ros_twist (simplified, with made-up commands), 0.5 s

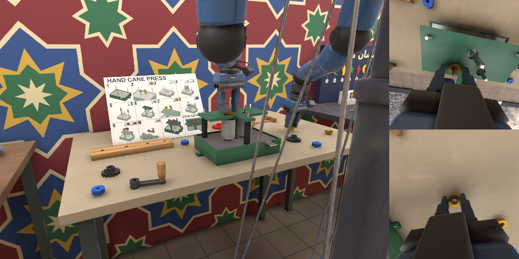R 495 -389 35, 17 0 -99, 0 -100 0, 31. L 410 -5 165, 0 0 -100, 0 -100 0, 42. Base. Camera -300 420 337, 88 -37 -29, -39 -92 -2

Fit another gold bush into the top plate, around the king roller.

right_twist: {linear: {x: -0.013, y: 0.124, z: 0.144}, angular: {x: 0.00, y: 0.00, z: 0.00}}
right_gripper: {position: 0.000}
left_twist: {linear: {x: -0.028, y: 0.128, z: 0.074}, angular: {x: 0.00, y: -0.01, z: 0.09}}
left_gripper: {position: 0.045}
cmd_vel: {linear: {x: 0.000, y: 0.000}, angular: {z: 0.000}}
